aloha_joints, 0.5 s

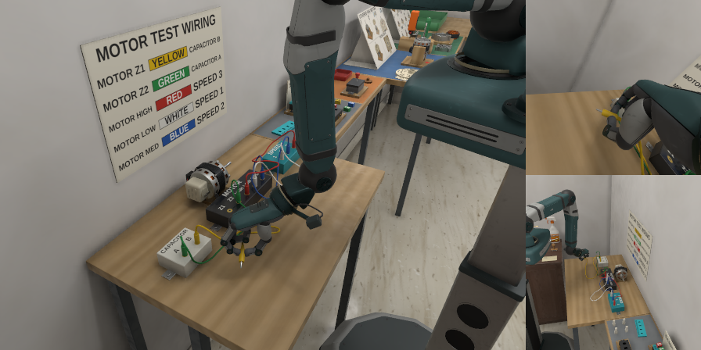R joints -58 74 115 -60 13, 303 424 910, 3 30 -95, 66 71 24, 0, tips 18 36 106, 19 57 108, 6 45 63. Torso joints 891. Camera -113 794 1492, 57 -60 -56, -72 -69 0
[-1.004, 1.285, 2.000, -1.049, 0.227, 0.00, 0.018, 0.036, 0.106, 0.019, 0.057, 0.108, 0.006, 0.045, 0.063, 0.891]

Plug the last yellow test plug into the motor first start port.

[-0.895, 1.227, 2.083, -1.131, -0.405, 0.00, 0.019, 0.044, 0.102, 0.020, 0.048, 0.103, 0.007, 0.044, 0.064, 0.891]
